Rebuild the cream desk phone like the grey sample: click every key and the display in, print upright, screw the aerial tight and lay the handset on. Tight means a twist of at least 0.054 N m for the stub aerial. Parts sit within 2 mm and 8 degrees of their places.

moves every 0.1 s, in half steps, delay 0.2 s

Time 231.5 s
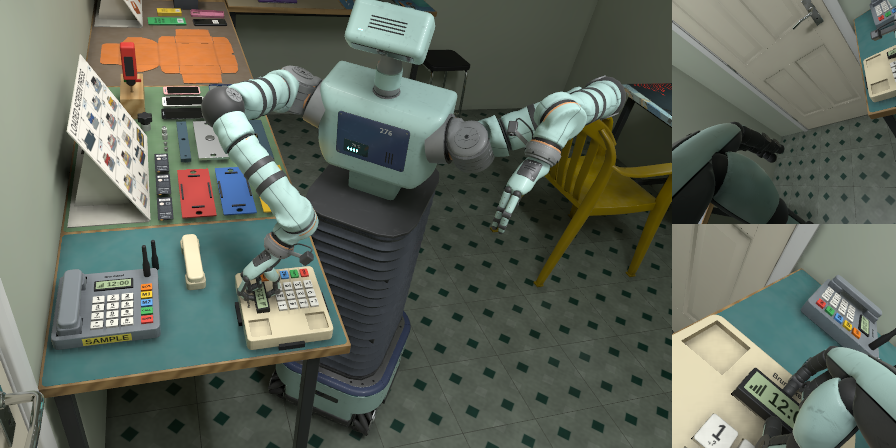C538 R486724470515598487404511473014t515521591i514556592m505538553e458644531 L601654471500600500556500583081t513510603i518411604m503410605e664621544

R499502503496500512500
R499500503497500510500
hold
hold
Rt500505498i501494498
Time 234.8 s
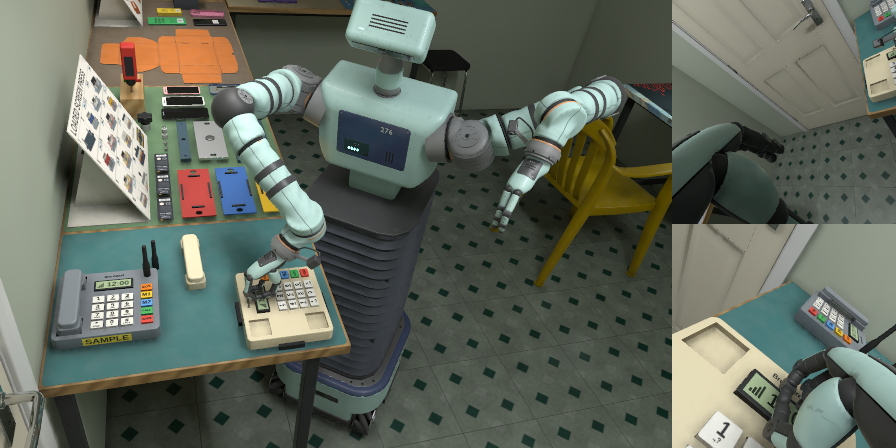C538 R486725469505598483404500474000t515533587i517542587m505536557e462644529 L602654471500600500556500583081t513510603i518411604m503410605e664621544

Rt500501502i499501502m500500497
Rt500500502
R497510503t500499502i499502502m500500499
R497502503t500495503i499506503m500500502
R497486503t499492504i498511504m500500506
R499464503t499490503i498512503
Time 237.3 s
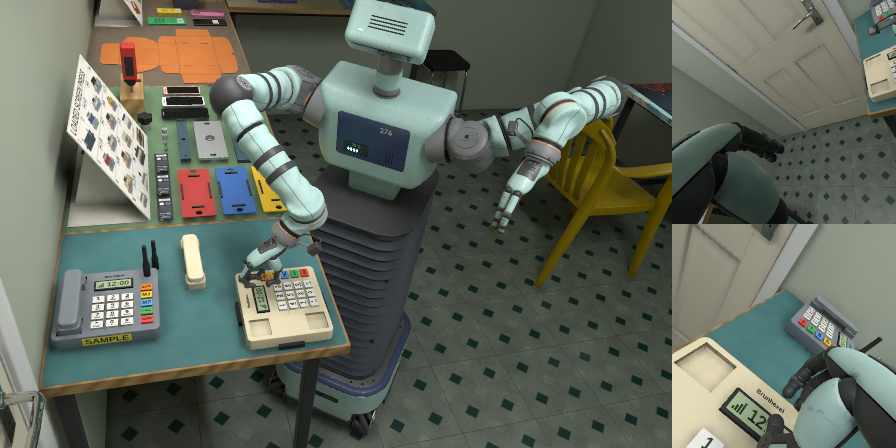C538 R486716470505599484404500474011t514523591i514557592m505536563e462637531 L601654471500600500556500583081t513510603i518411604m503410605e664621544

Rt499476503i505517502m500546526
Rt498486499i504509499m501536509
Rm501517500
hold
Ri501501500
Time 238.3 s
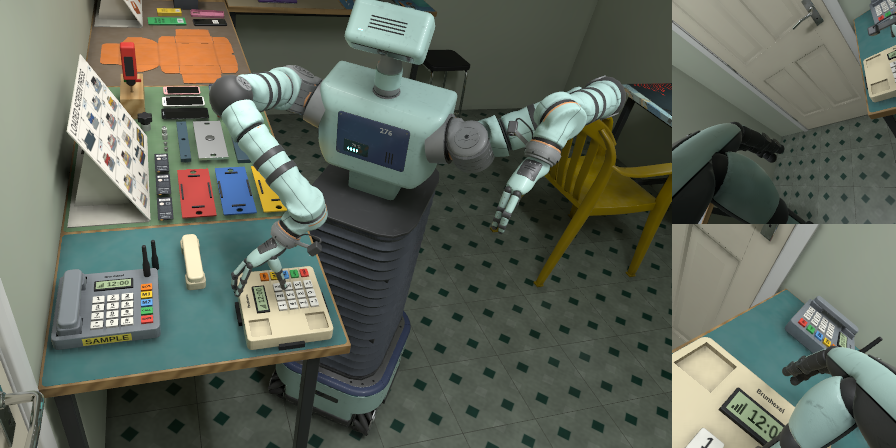C538 R486716470505599484404500474081t513490603i520589604m505589605e462637531 L601654471500600500556500583081t513510603i518411604m503410605e664621544

R475440514502510499500t500515501i500487501m500488500
R453428523504518500500t500512500i500488500m500488500
R426436531507522502500t500512500i500490500m500488500
R406456539507526502500t500512500i500489500m500488500
R397472545509530501500t500507500i500489500m500488500
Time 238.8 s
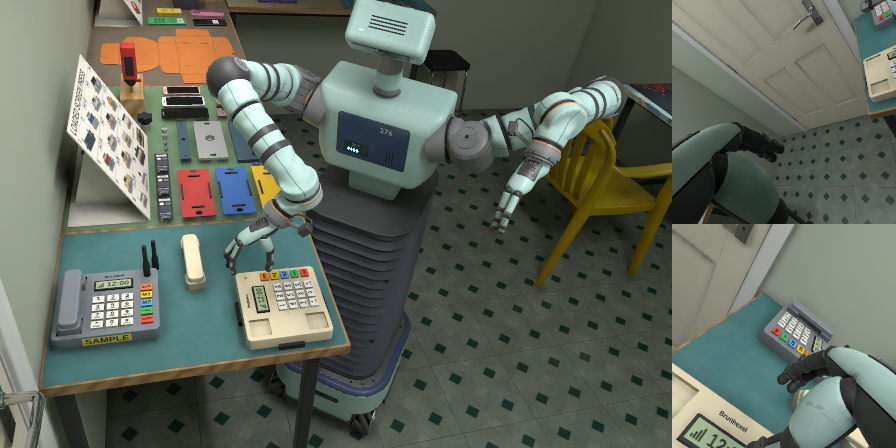C538 R476701474502599486401500486053t513508605i520573606m505574605e457627538 L602654471500600500556500583081t513510603i518411604m503410605e664621544

R394484546509532501500t500505500i500496500m500495500
R394492546509532501500i500495500m500495500
R391496545509532501500t500503499i500497499m500499499
R391498545508532499500t500501500i500497500m500498500
R395500546508528499500t500503500i500497500m500498500
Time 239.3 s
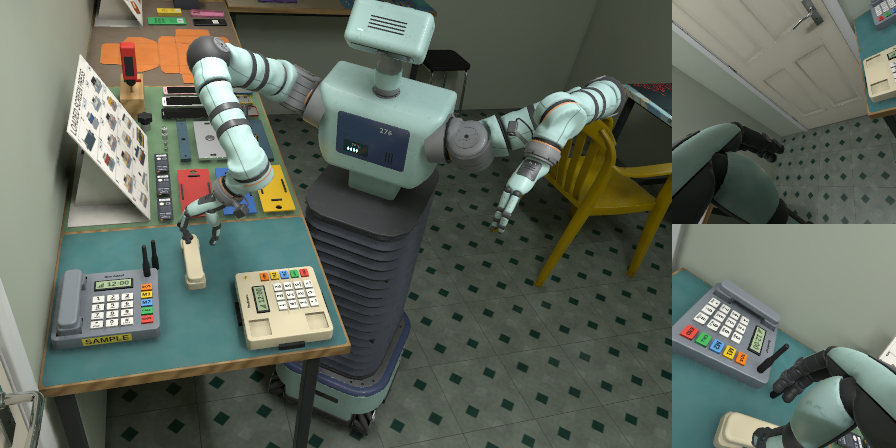C538 R446697486499600494401500515033t513517605i520562606m505563605e445624549 L601654471500600500556500583081t513510603i518411604m503410605e664621544

R408506540506522500500t500509498i499495499m500495499
R427516533504518500500t499500500i500501500m500499500
R456524519504512500500t500498500i500502500
R484526508503506501500t500495501m500502501 L501498502
R497516503
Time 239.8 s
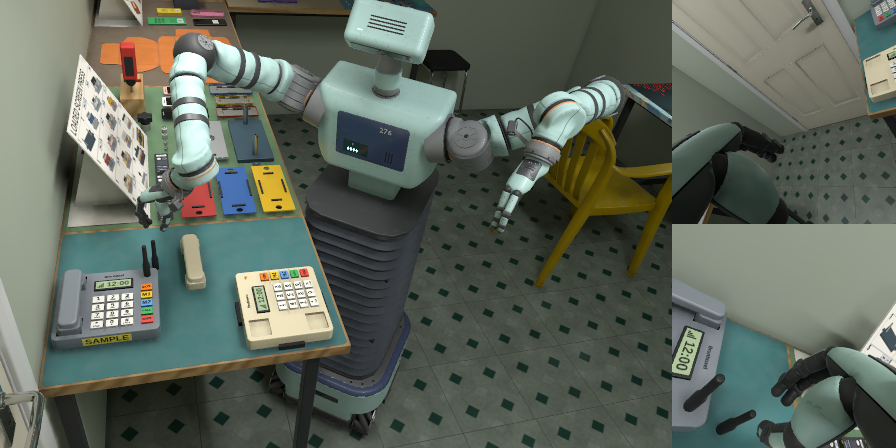C538 R425700495500600499406500534026t513521604i520560605m505560605e438626556 L601654471500600500556500583081t513510603i518411604m503410605e664621544

hold
hold
hold
R499520503
R498546501
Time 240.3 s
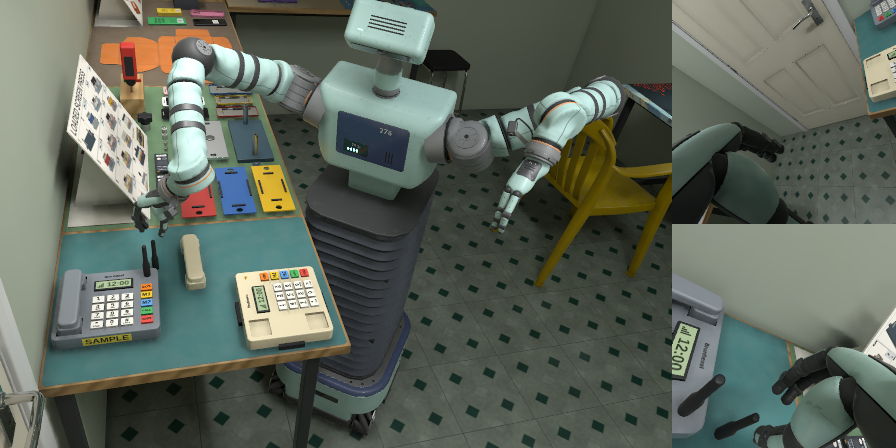C538 R424703496500600500407500536031t513518604i520561605m505561605e438628555 L601654471500600500556500583081t513510603i518411604m503410605e664621544

R498570501
R501582502
R501568502
R500544504
R501520504
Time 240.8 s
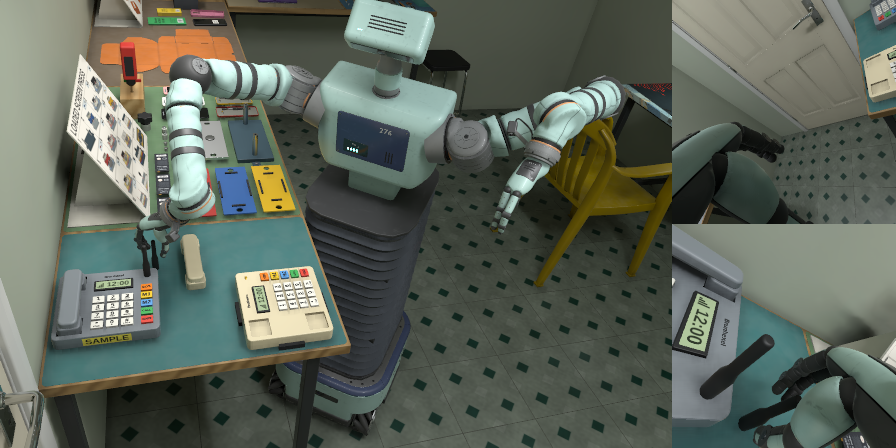C538 R424721495499600500407499536031t513518604i520561605m505561605e437639550 L601654470500600500556500583081t513510603i518411604m503410605e664621544

R501504502
hold
Rt500504500i500497500m500497500
Rt500506500i500495500m500495500
Rm500495500
Rt500505500i500495500m500495500
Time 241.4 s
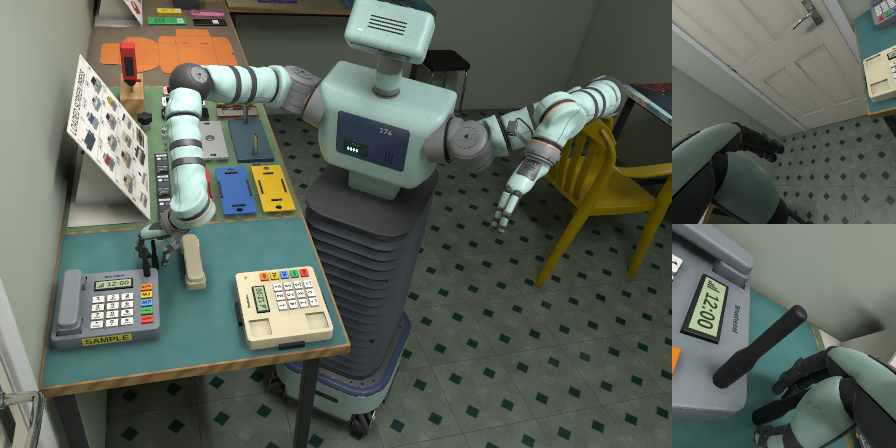C538 R424724495499600500407500536030t513518604i520561605m505561605e437641549 L601654471500600500556500583081t513510603i518411604m503410605e664621544

Rt500504500i500495500m500495500
Rt500504500i500495500m500495500
Rt500504500i500495500m500495500
Rt500504500i500495500m500495500
Rt500504500i500495500m500495500
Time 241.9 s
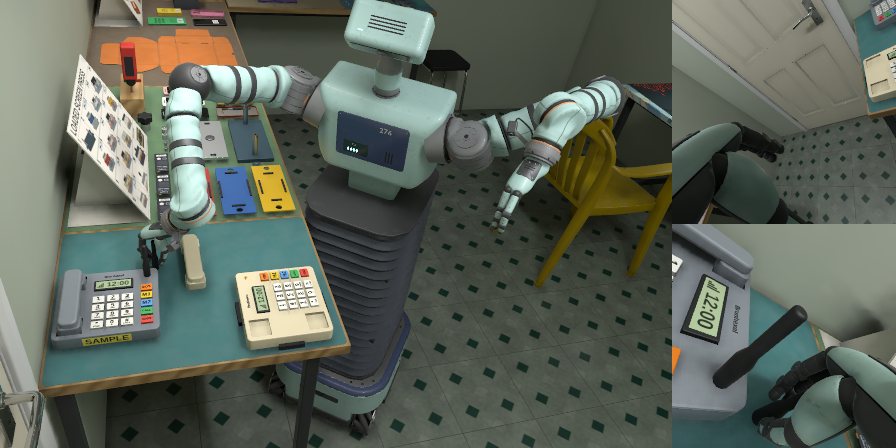C538 R424724495500600500407500536015t513526605i520553605m505553605e437641549 L601654471500600500556500583081t513510603i518411604m503410605e664621544

Rt499500500m500499500
Rt500505498i500498499m500498498
Rt500509497i499497499m500496498
Rt501513496i499496498m500495497
hold
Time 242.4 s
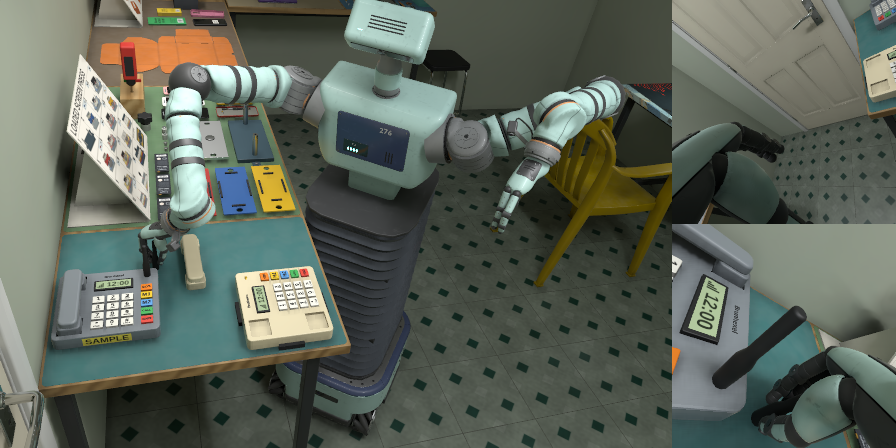C538 R424724495499600500407500536010t513527605i520549606m505550606e437640549 L601654471500600500556500583081t513510603i518411604m503410605e664621544

Ri499495498m499494498
hold
hold
R499478503
R503456503
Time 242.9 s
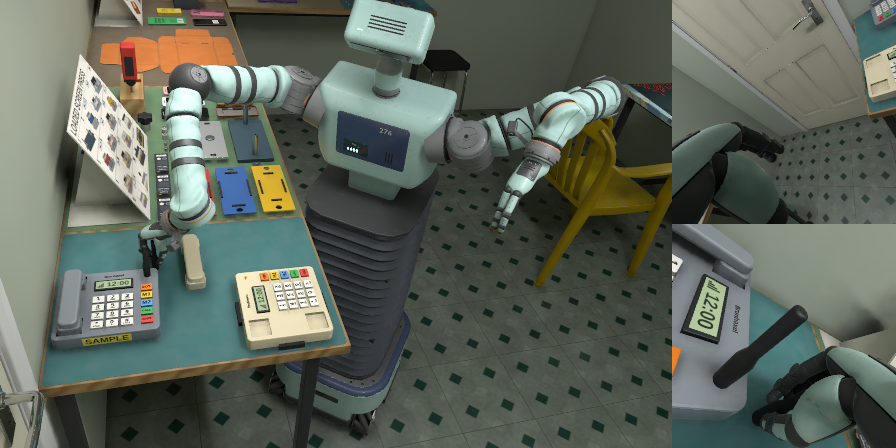C538 R424724495500600500407500536008t513529604i520549605m505549606e437641549 L601654471500600500556500583081t513510603i518411604m503410605e664621544

R519436499500492500500
R541424495500480500500
R571436489500472500500e517464500
R597458483502466499500
R608476479501462497500
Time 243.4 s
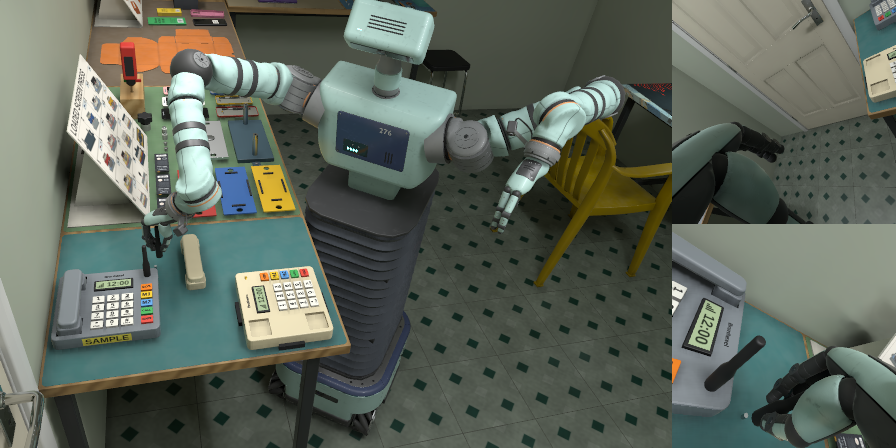C538 R428712494499600499404500528008t513529604i520549605m505549606e438632552 L601654471500600500556500583081t513510603i518411604m503410605e664621544

R612488478499460498500
R612494479500462500500
R610498480500464500500
R599500483501470497500
R578504486501478497500
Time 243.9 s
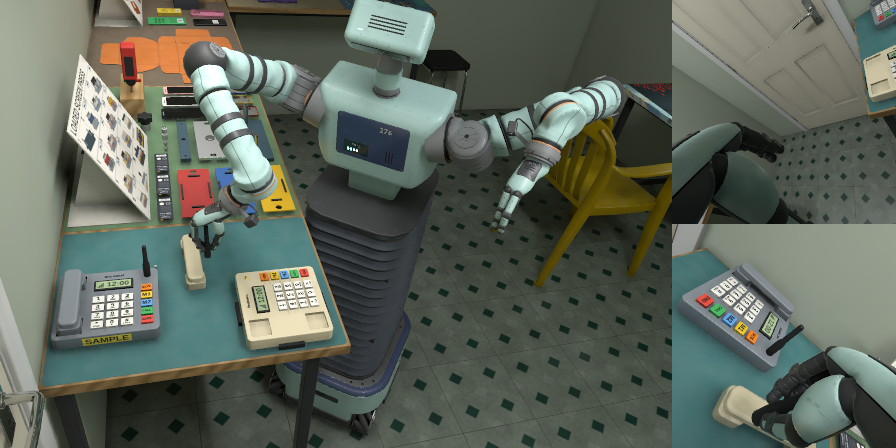C538 R458706488499600500400499493008t513529604i520549605m505549606e447626546 L601654471500600500556500583081t513510603i518411604m503410605e664621544

R549512494499486498500
R521518498499494498500
R507512502499498498500
R503504501
R501500502
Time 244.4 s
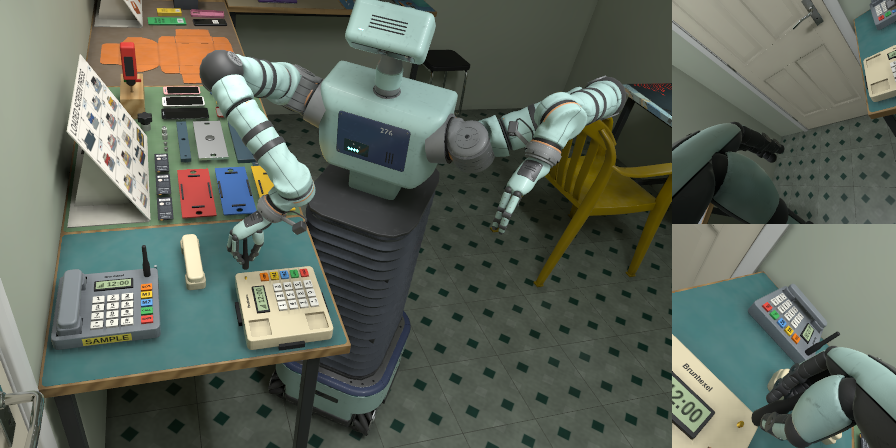C538 R476709485500600500403500475008t513529604i520549605m505549606e455627539 L602654471500600500556500583081t513510603i518411604m503410605e664621544

hold
hold
hold
R496506501
R494516502
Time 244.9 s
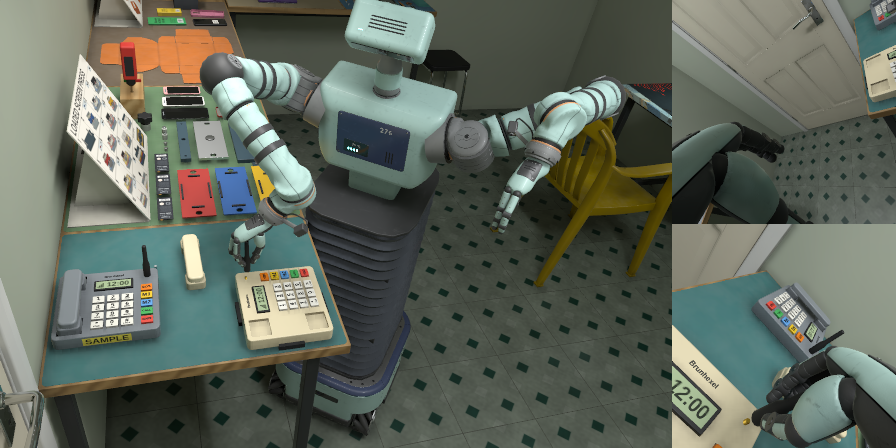C538 R477710485500600500403500474008t513529604i520549605m505549606e456628538 L601654471500600500556500583081t513510603i518411604m503410605e664621544

R494516502
R497512503
R499508503
R499504503
R499502503
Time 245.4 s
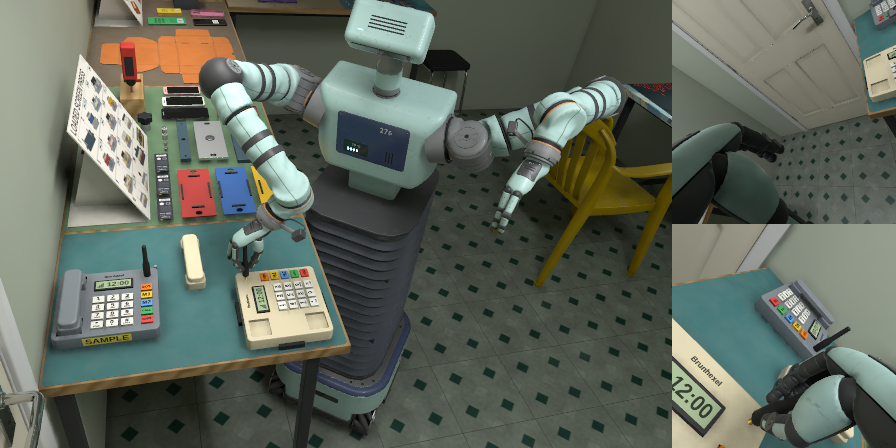C538 R476714485500600500403500474008t513529604i520549605m505549606e455630537 L601654471500600500556500583081t513510603i518411604m503410605e664621544

R499502503
R499502503
R499504503
hold
hold
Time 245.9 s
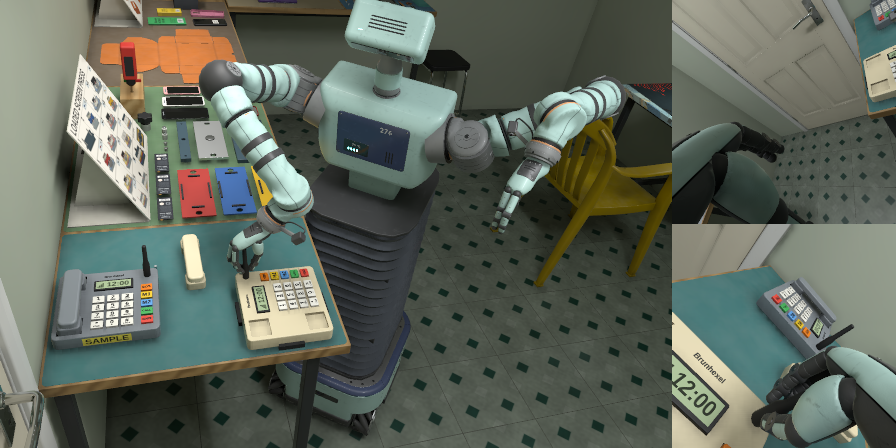C538 R476715484500600500403500474008t513529604i520549605m505549605e455632536 L601654471500600500556500583081t513510603i518411604m503410605e664621544

hold
R499498503500524500500t501515495i498493497m500493496
R499496503500552500500i498492497m500492496
R499498503500578500500t501516494
R499498503500598500500
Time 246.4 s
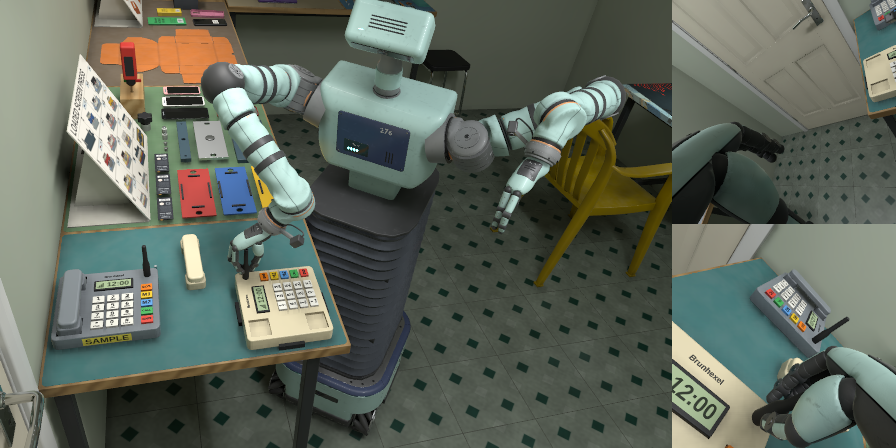C538 R476715484500600500400500494007t513529604i520548605m505548605e458633534 L601654471500600500556500583081t513510603i518411604m503410605e664621544

R499498503500604500500e528544472
R500498504498606501500
R500498504498606501500
R499498503500606500500
R499498503500604500500
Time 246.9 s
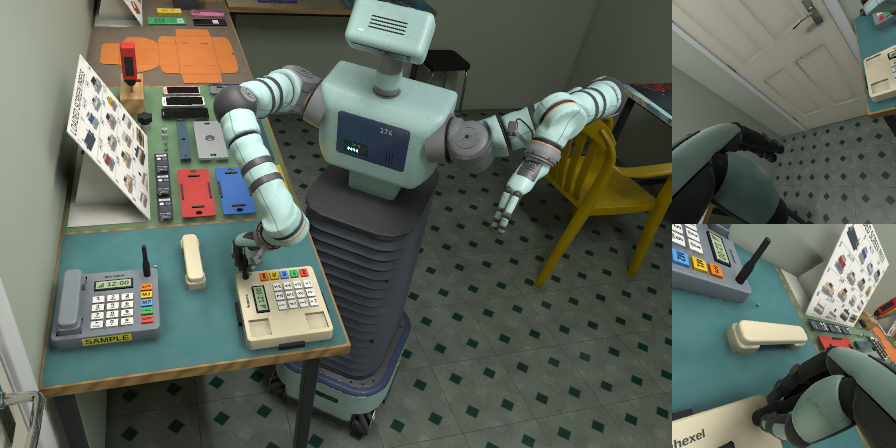C538 R476716484500600500440500580007t513529604i520548605m505549605e465643528 L601654470500600500556500583081t513510603i518411604m503410605e664620544

R499498503500604500500
R499498503497606499500
R499498503497606499500
R499498503500604500500
R499498503500604500500
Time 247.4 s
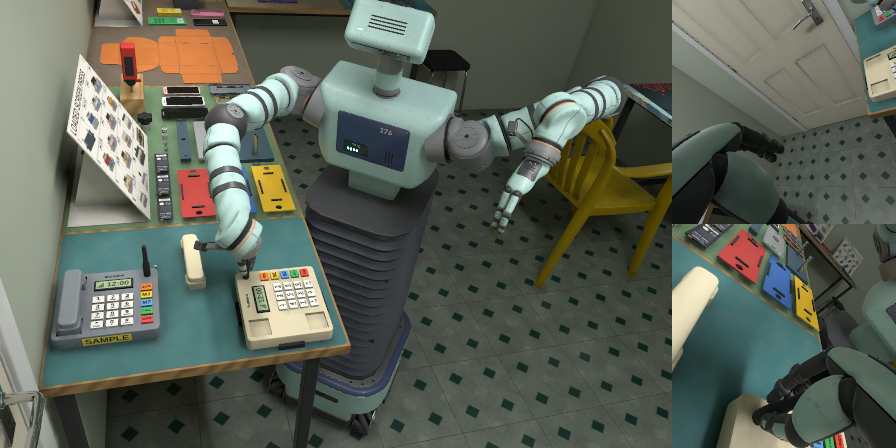C538 R476716484500600500528500596007t513529604i520549605m505549605e459652529 L601654471500600500556500583081t513510603i518411604m503410605e664620544

R499498503499606498500
R499498503499606498500e422548569
R499498503498606501500
R499498503498606501500
R499498503497606499500
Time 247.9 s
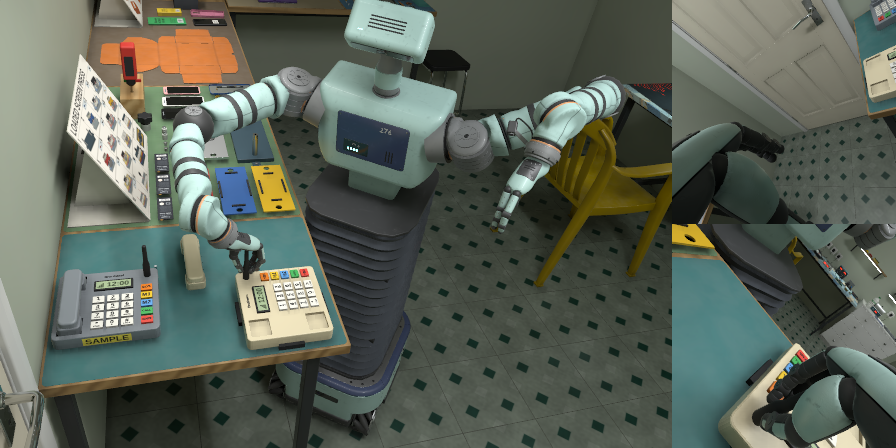C538 R476716484499600501599501516007t513529604i520549605m505549605e435665547 L601654471500600500556500583081t513510603i518411604m503410605e664620544

R499498503497602499500t501512496i499494498m500494497
R501496502497586499500t500504499i500498499m500498499
R501496502497560499500t500499500i500501500m500501500
R501498502499506498500t500499500
R501498502500456500500t500498500i499502500m500502500
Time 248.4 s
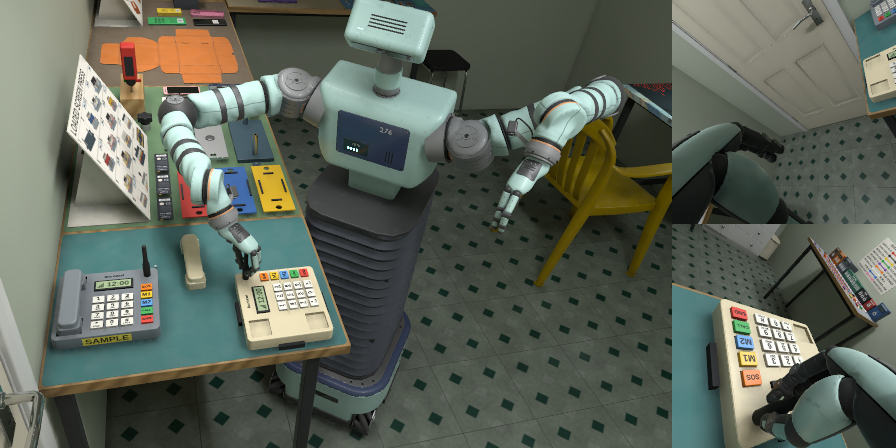C538 R476716484500600500577500436009t513528604i520550605m505550605e425667563 L601654471500600500556500583081t513510603i518411604m503410605e664620544

R501498502500420500500t500498500i500502500m500502500
R501498502500396500500t500495500i500505500m500506500
R501498502500388500500t500496500i500505500m500506500
R503496503500386500500m500504500
R503494503498386501500i500501500
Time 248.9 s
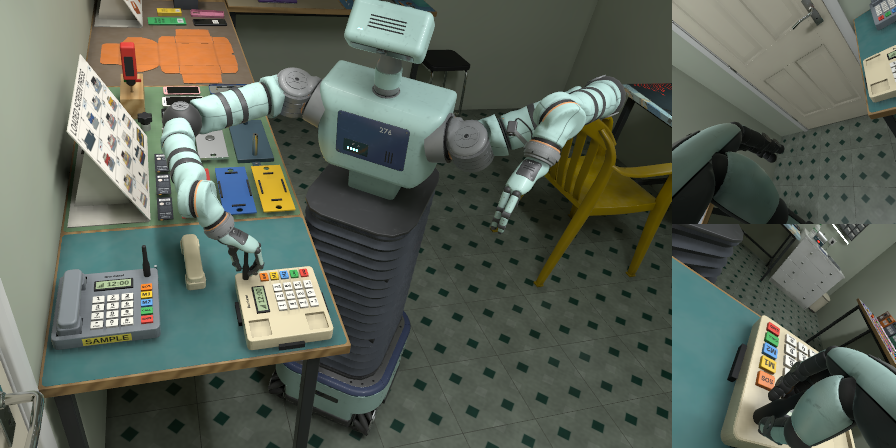C538 R476716484500600500600500497017t513525604i520554605m505554605e430667554 L601654471500600500556500583081t513510603i518411604m503410605e664620544

R501496504499386503500
R501496502500386504500
R501494502500386504500
R500496504500386504500
R500496504500386504500
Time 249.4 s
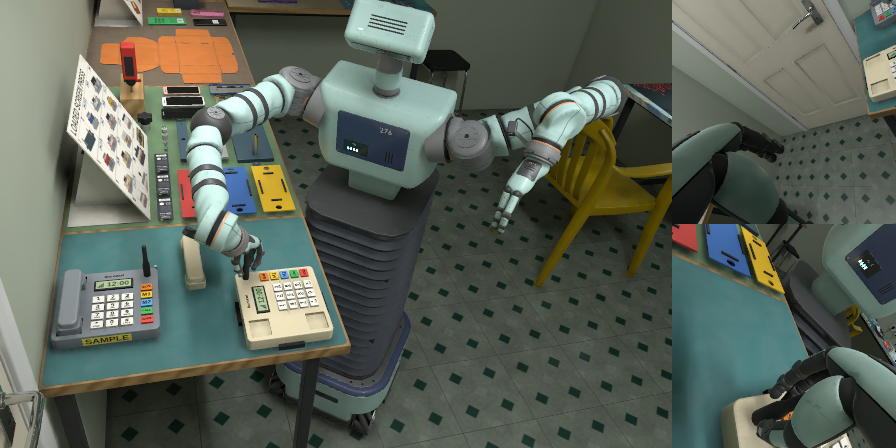C538 R476716484501600499549500587021t513523604i520556605m505557605e451657533 L601654471500600500556500583081t513510603i518411604m503410605e664620544

R497496503500386504500
R497496503500386504500
R497498503501386502500
R497496503501386502500t500503500i500498500m500497500
R497496503499386503500t500505500i500495500m500495500
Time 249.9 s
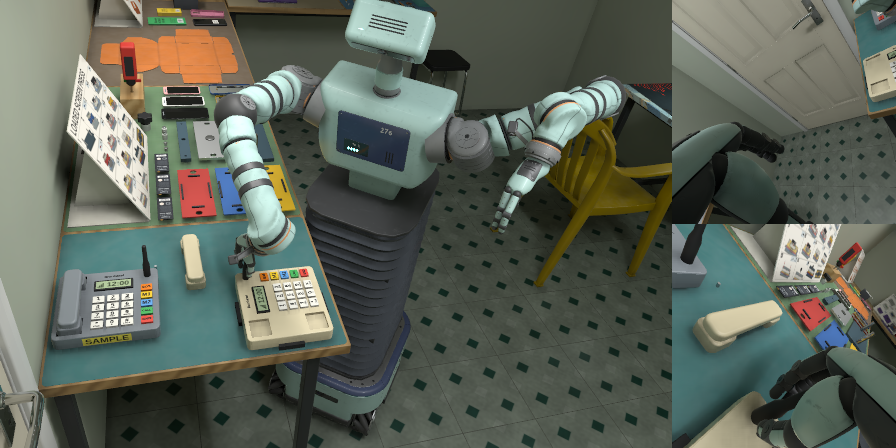C538 R476716484501600500445501584021t513523604i520556605m505557605e464645527 L601654471500600500556500583081t513510603i518411604m503410605e664620544

R497496503498392501500m500495500e471466524
R500496504500410500500t500505500i500495500m500494500
R500498504500434500500t500499500i500495500m500494500
R499496503500464500500i500495500m500494500
Ri500500499m500494500
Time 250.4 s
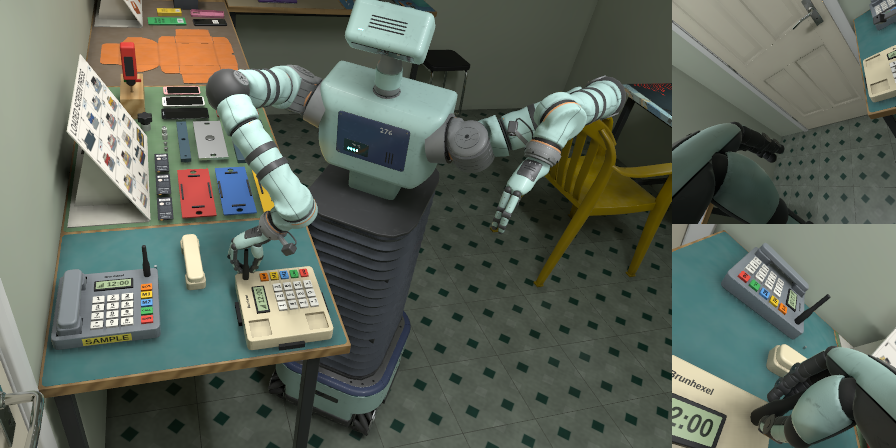C538 R476716485500600500400500501011t513527605i520551605m505550606e460634533 L601654471500600500556500583081t513510603i518411604m503410605e664621544

R501498502t500502499i500498499m500499499
Rt500509498i499495499m500497498
R501498502499506498500t501514496i498492498m500494496
R503496501497526499500t501517495i498490497m500492496
R504496500498552501500t501510497i498493497m500494497
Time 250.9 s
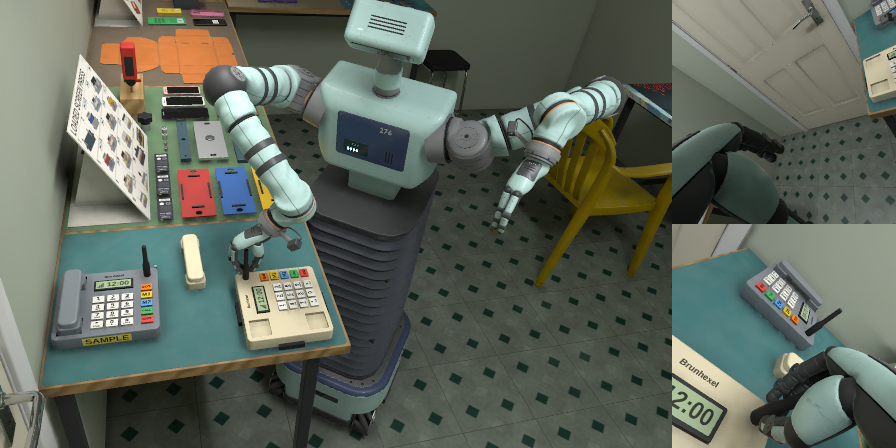C538 R476716485500600500400500493008t513528604i520549606m505547606e458633534 L601654471500600500556500583081t513510603i518411604m503410605e664621544

R504498499500580500500t502511496i498492497m499493496
R502498499500602500500t502513496i498491497m499492496
R500498500500610500500t503515495m499491496
R500496500500612500500i498490496
R498498501497612499500i498490496
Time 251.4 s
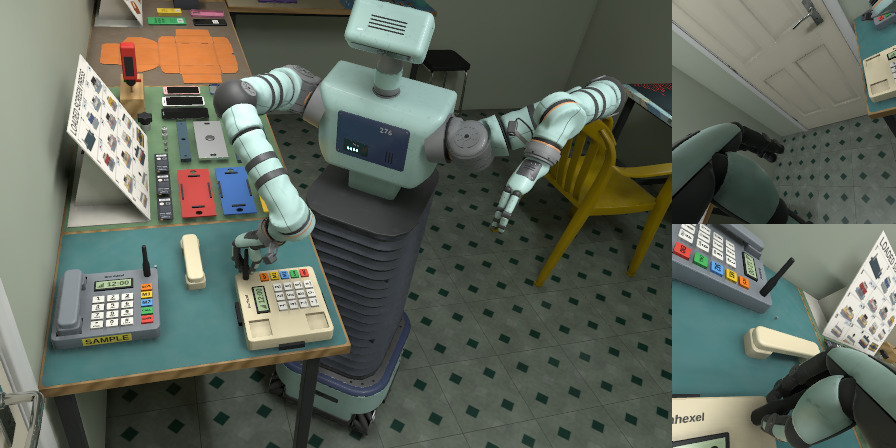C538 R476716484500600500418500557007t512529604i520549606m505547605e464638529 L601654471500600500556500583081t513510603i518411604m503410605e664621544

R498498501497610499500e485554495
R498498501500610500500
R496498501500612500500
R497498503500612500500
R495498504499612498500
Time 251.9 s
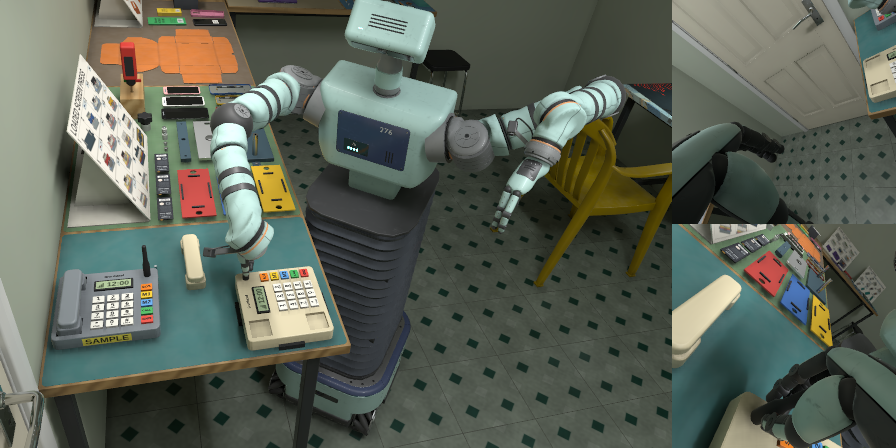C538 R477716484500600500509500600006t513529604i520549606m505546605e463651527 L601654471500600500556500583081t513510603i518411604m503410605e664620544

R495498504499612498500
R496498506500612500500
R496498506499612498500m500494497
R497498508499612498500
R497498508501614497500
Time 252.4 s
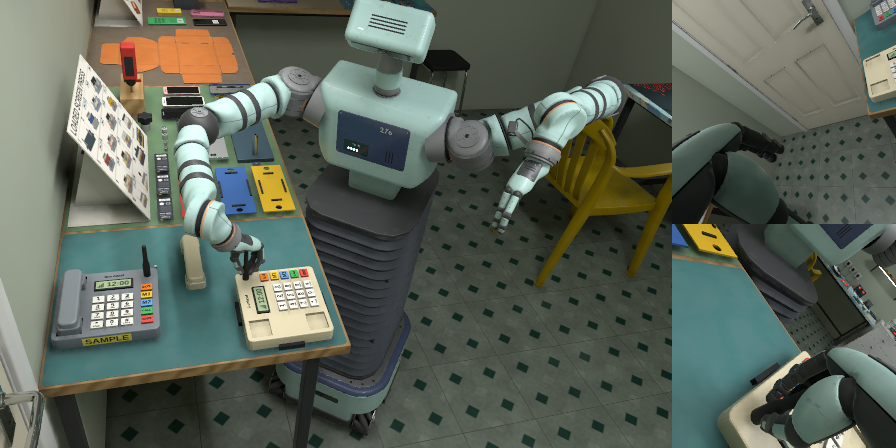C538 R476716484499600500592501540006t513529604i520549606m505545605e442662540 L601654471500600500556500583081t513510603i518411604m503410605e664620544

R497498508501614497500
R498498507499612498500
R500498506499606496500t502511496i498492497m500496497
R500496506499582496500t501504499i499497499m500498499
R502496506499556498500t500499500i500501500m500501500e493508516
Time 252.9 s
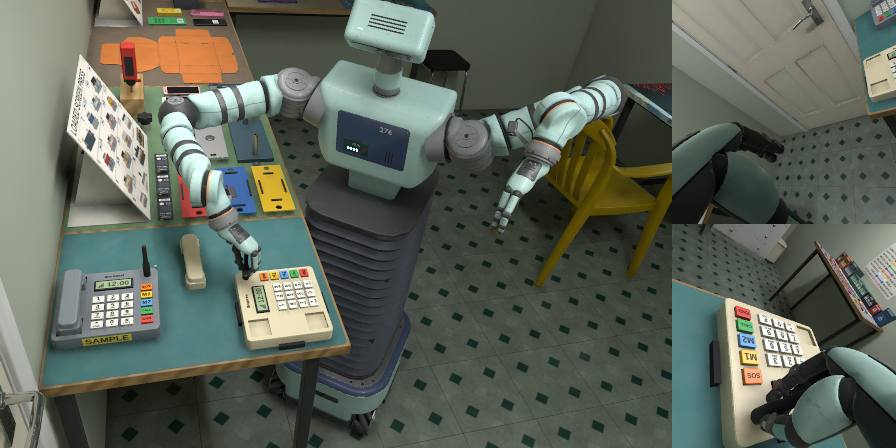C538 R476716484499600500573501432006t512529604i520549606m505546605e425667563 L601654471500600500556500583081t513510603i518411604m503410605e664620544

R503496503499532498500i500501500m500501500e504562509
R501496504499492498500t500498500i500502500m500502500e507566502
R499498503500450500500t501499500i500503500m500502500e510528487
R499500503501416502500t501495500i500506500m500507500
R498498501500396500500t501496500m500510500
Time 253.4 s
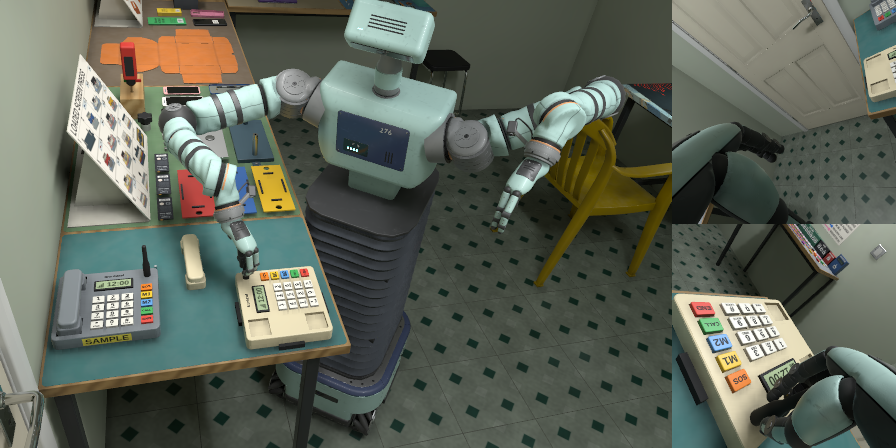C538 R476716485500600500567500426012t512526604i520552606m505549605e425676565 L601654471500600500556500583081t513510603i518411604m503410605e664621544

R500498500500388500500m500507500
R502496499500388500500
R502496499500388500500m501500500
R500496500500388500500
R501496502499388503500
